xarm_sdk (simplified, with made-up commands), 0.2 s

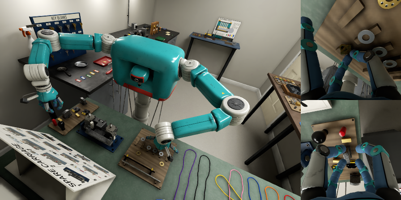R 489 -294 105, 0 1 -100, -81 -58 0, 30, tips 0 -22 123, 22 0 123, 0 22 123, -22 0 123. L 352 286 27, -37 0 -93, 93 1 -37, 0, tips 0 7 123, 85 0 118, 0 -6 122, -85 0 117. Base. Camera 777 318 661, -73 -24 -64, -41 90 14
right.set_servo_cartesian([488.8, -294.4, 104.6, 180.0, 0.4, -54.5])
right.set_gripper_position(202)
right.move_thumb(0.0, -21.8, 122.8)
right.move_index(21.6, 0.0, 123.2)
right.move_middle(0.0, 21.6, 123.4)
right.move_ring(-21.8, 0.0, 123.2)
left.set_servo_cartesian([352.1, 285.8, 27.3, -158.5, -0.4, 90.3])
left.set_gripper_position(0)
left.move_thumb(0.0, 6.8, 122.8)
left.move_index(84.6, 0.0, 117.6)
left.move_middle(0.0, -5.8, 122.2)
left.move_ring(-85.1, 0.0, 117.0)
base.move(0.0, 0.0, 0.0)

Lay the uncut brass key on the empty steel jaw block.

right.set_servo_cartesian([488.7, -294.3, 105.0, 180.0, 0.4, -54.5])
right.set_gripper_position(204)
right.move_thumb(0.0, -21.4, 122.4)
right.move_index(22.1, 0.0, 123.3)
right.move_middle(0.0, 22.0, 123.5)
right.move_ring(-22.0, 0.0, 123.6)
left.set_servo_cartesian([352.0, 285.4, 35.8, -158.7, -0.3, 90.4])
left.move_thumb(0.0, 2.2, 120.4)
left.move_index(82.5, 0.0, 118.0)
left.move_middle(0.0, -0.2, 118.6)
left.move_ring(-80.8, 0.0, 118.8)
base.move(-0.1, 0.0, 0.0)
